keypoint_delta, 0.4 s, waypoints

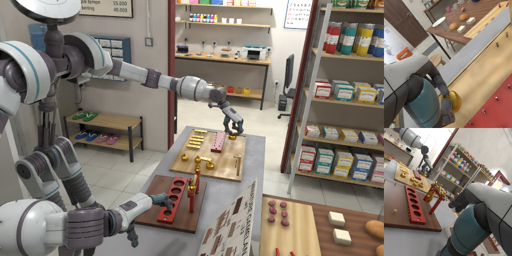R -108 626 670, 33 87 36, 58 -49 66, 119, tips 21 -14 152, 30 130 154, 6 130 154. L 267 699 1477, 4 100 -3, -85 5 52, 0, tips 24 -44 132, 27 -71 135, 9 -54 81. Base. Camera 1620, 1 41 91, 100 -4 0

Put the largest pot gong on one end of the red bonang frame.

R500500500t500500500i500500500m500500500 L498492496499499500499499500t502491496i502509496m500498497 B500500500
